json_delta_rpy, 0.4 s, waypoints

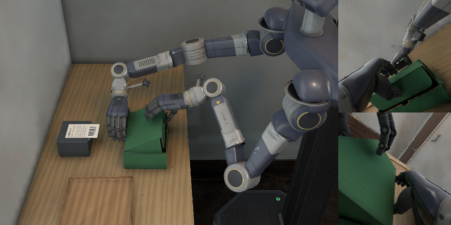R 631 -9 834, -7 37 -93, 7 93 37, 72, tips 13 3 124, 20 90 125, 4 90 125, -12 91 121, -27 92 108. L 509 -8 913, 45 0 -89, -89 1 -45, 49, tips 14 -12 124, 21 -76 125, 4 -76 125, -12 -77 122, -28 -79 109. Base. Camera 478 1131 1830, -1 -79 -62, -100 1 0

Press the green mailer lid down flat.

{"right": {"position": {"x": -0.5, "y": 0.4, "z": -0.5}, "rotation": {"roll": 0.0, "pitch": 0.1, "yaw": 0.1}, "thumb": {"thumb_x": 2.5, "thumb_y": 0.0, "thumb_z": 0.0}, "index": {"index_x": 0.4, "index_y": -0.2, "index_z": 0.1}, "middle": {"middle_x": 0.0, "middle_y": 0.1, "middle_z": 0.0}, "ring": {"ring_x": -0.5, "ring_y": -0.6, "ring_z": 0.6}, "little": {"little_x": -0.5, "little_y": 0.9, "little_z": 0.2}}, "left": {"position": {"x": -1.7, "y": 1.0, "z": -23.5}, "rotation": {"roll": 0.0, "pitch": -0.3, "yaw": 0.1}, "grip": 0.33, "thumb": {"thumb_x": 2.2, "thumb_y": -7.5, "thumb_z": 0.0}, "index": {"index_x": -0.1, "index_y": -0.7, "index_z": 0.1}, "middle": {"middle_x": 0.0, "middle_y": -0.1, "middle_z": 0.0}, "ring": {"ring_x": 0.1, "ring_y": 0.6, "ring_z": -0.1}, "little": {"little_x": -0.5, "little_y": 0.9, "little_z": 0.4}}, "base": {"forward": -0.2, "left": -0.2, "turn_left": 0.0}}
